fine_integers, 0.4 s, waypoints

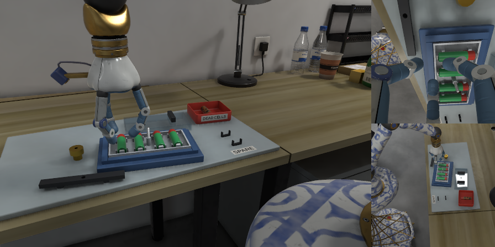R 536 93 95, 1 -1 -100, 51 -86 1, 33, tips 0 -24 147, 21 12 147, -21 12 146. Base. Camera 92 300 326, 69 -59 -41, -64 -76 1
53604,9318,9505,30200,8291,119,3274,0,-2449,14660,2083,1226,14671,-2124,1211,14649,0,0,0

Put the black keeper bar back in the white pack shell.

53467,12823,8888,24793,19209,41,3250,0,-2458,14659,2106,1250,14680,-2131,1223,14644,11,-1,0
